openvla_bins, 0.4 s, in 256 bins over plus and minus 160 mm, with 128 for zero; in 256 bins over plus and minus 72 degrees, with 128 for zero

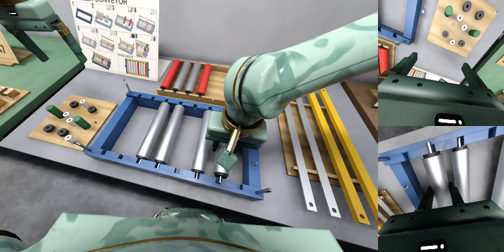R 94 62 345, 0 55 83, -97 -19 13, 37. L -375 -203 371, 0 54 84, -100 -5 3, 110. Base. Head 3 57. Camera 399, 0 -54 -84

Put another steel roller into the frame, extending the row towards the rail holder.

129 131 135 128 128 128 0 128 128 128 128 128 128 255 128 128 128 128 128
